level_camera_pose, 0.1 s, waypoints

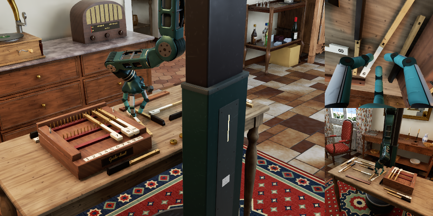R -137 627 1409, 0 100 0, -91 0 -42, 30, tips 0 -23 152, 20 12 152, -20 12 152. Base. Camera 680, -1 40 92, 100 3 0
R466657602500600500409500458030t500500500i500500500m500500500 B500500500

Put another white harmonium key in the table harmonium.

R466658602500600500410500457030
